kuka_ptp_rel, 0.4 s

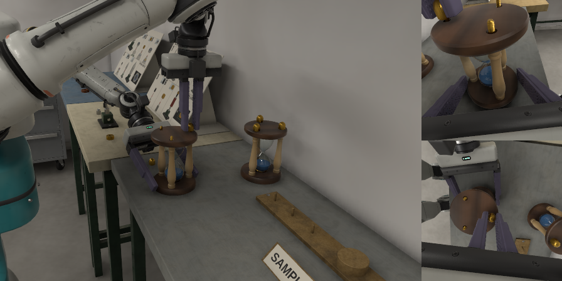R joints 119 9 -115 78 123 -79 160, 488 -26 156, 0 0 -100, 98 -18 0, 17. L joints 80 43 -108 101 -38 22 -75, 448 -21 19, 7 -86 -50, -100 -8 0, 109. Torso joints 373. Base. Camera 65 -721 453, 53 76 -38, 83 -56 4

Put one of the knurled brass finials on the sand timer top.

R: PTP_REL {A1 0.04, A2 -0.05, A3 0.00, A4 0.05, A5 -0.03, A6 -0.14, A7 0.72}
R: GRIP(31.7)
L: PTP_REL {A1 -0.05, A2 0.05, A3 0.02, A4 0.03, A5 0.07, A6 -0.07, A7 0.07}
L: GRIP(100.0)
